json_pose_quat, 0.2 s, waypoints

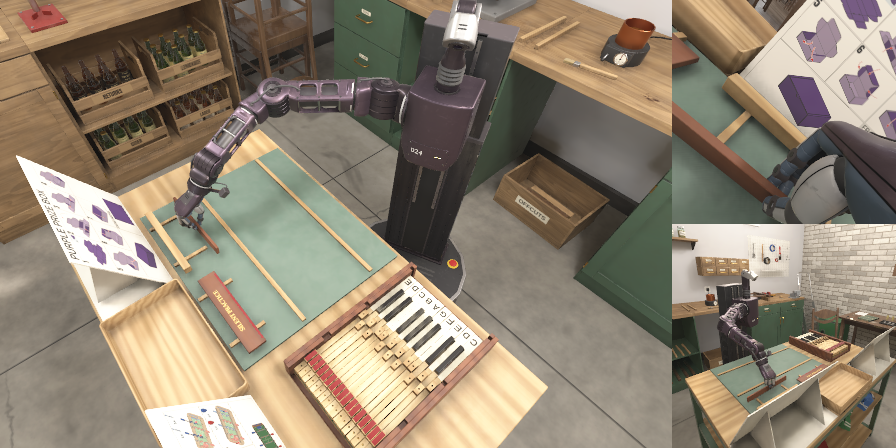R 547 -539 43, 2 -1 -100, 91 -41 2, 4, tips 12 25 104, 19 41 105, 6 42 105, -8 33 52, -16 31 48. Base. Camera 1022 148 967, -56 -27 -78, -44 90 0
{"arm": {"position": [0.547, -0.539, 0.043], "rotation": [0.009, 0.839, 0.544, 0.004], "gripper": 0.004, "thumb": [0.012, 0.025, 0.104], "index": [0.019, 0.041, 0.105], "middle": [0.006, 0.042, 0.105], "ring": [-0.008, 0.033, 0.052], "little": [-0.016, 0.031, 0.048]}, "base": [0.000, 0.000, 0.000]}

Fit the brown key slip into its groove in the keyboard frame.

{"arm": {"position": [0.547, -0.522, 0.102], "rotation": [0.009, 0.839, 0.544, 0.006], "gripper": 0.000, "thumb": [0.014, 0.035, 0.101], "index": [0.018, 0.036, 0.103], "middle": [0.005, 0.037, 0.102], "ring": [-0.008, 0.034, 0.052], "little": [-0.016, 0.032, 0.048]}}
